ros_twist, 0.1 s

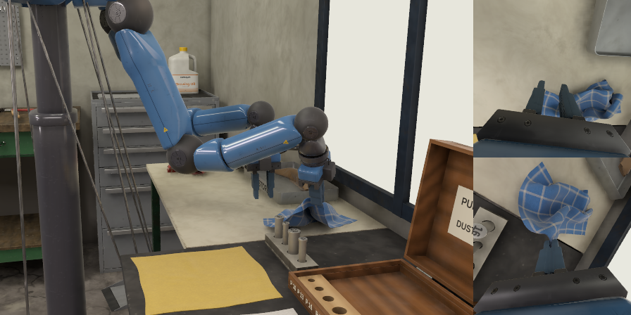R 505 -408 904, 27 33 -90, 65 63 42, 2. L 433 -209 865, 5 1 -100, 99 -13 5, 30. Base. Camera -31 -1522 1289, 27 93 -23, 96 -28 1

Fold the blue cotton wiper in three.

right_twist: {linear: {x: 0.000, y: 0.000, z: 0.000}, angular: {x: 0.00, y: 0.00, z: 0.00}}
right_gripper: {position: 0.000}
left_twist: {linear: {x: 0.013, y: -0.098, z: -0.044}, angular: {x: 0.03, y: 0.13, z: 0.03}}
left_gripper: {position: 0.030}
cmd_vel: {linear: {x: 0.000, y: 0.000}, angular: {z: 0.00}}
